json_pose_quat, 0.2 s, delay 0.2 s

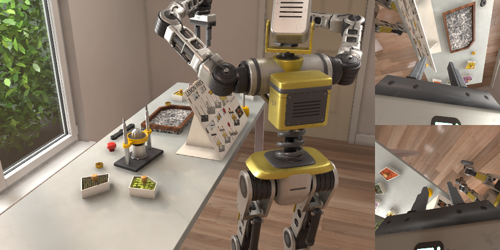R 495 -189 1143, 0 0 -100, -93 -36 0, 46. L 460 200 1263, 1 0 -100, 86 52 0, 53. Base. Camera -1228 572 1633, 90 -16 -40, -18 -98 -3
{"right": {"position": [0.495, -0.189, 1.143], "rotation": [0.000, 0.826, -0.564, -0.002], "gripper": 0.046}, "left": {"position": [0.460, 0.200, 1.263], "rotation": [0.003, 0.491, 0.871, 0.000], "gripper": 0.053}, "base": [0.000, 0.000, 0.000]}

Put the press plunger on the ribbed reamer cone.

{"right": {"position": [0.514, -0.098, 1.095], "rotation": [-0.001, 0.898, -0.440, -0.002]}, "left": {"rotation": [0.002, 0.491, 0.871, 0.001]}}
